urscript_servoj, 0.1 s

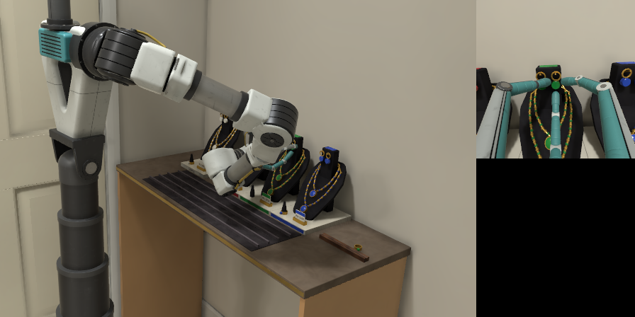R joints 66 38 -123 98 -37 -88 -106, 674 -166 183, 99 -12 0, -10 -84 -53, 22, tips 0 -17 200, 16 9 200, -14 8 199. Torso joints 495. Base. Camera -651 -1277 722, 66 68 -32, 72 -69 4
servoj([1.1468, 0.6579, -2.1542, 1.7067, -0.6399, -1.5293, -1.8588])
rq_move(223)
set_thumb([0.000, -0.017, 0.200])
set_index([0.016, 0.009, 0.200])
set_middle([-0.014, 0.008, 0.199])
set_torso([0.495])
set_base([0.000, 0.000, 0.0000])

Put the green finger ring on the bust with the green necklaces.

servoj([1.1463, 0.6589, -2.1543, 1.7106, -0.6411, -1.5326, -1.8602])
set_middle([-0.014, 0.009, 0.199])
